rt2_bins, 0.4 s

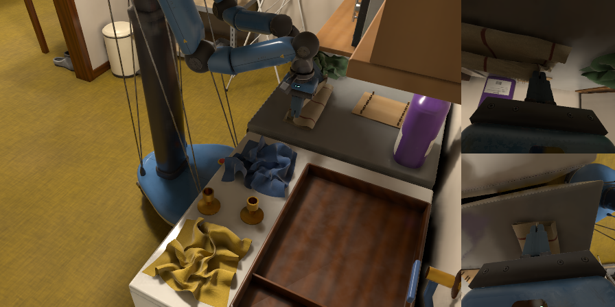R 501 -137 901, 0 0 -100, -100 1 0, 2. L 507 83 907, 71 -1 -71, 1 100 0, 2. Base. Camera 757 -1108 1610, -33 66 -67, 89 45 0

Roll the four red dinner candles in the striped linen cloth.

0 124 128 128 128 128 128 247 124 128 128 128 128 128 247 128 128 128
